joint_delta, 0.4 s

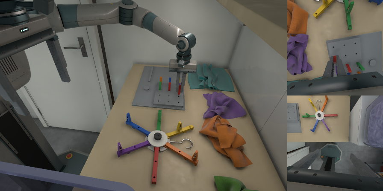R joints 123 25 -96 124 -60 80 -85, 411 -53 358, 0 0 -100, 0 -100 0, 128. L joints 90 48 -107 71 95 -73 -60, 701 444 78, 0 0 -100, -99 -14 0, 11. Torso joints 776. Base. Camera 753 -278 592, -27 74 -62, 95 32 -3

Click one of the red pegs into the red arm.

L520436496583488494652489 B500500500
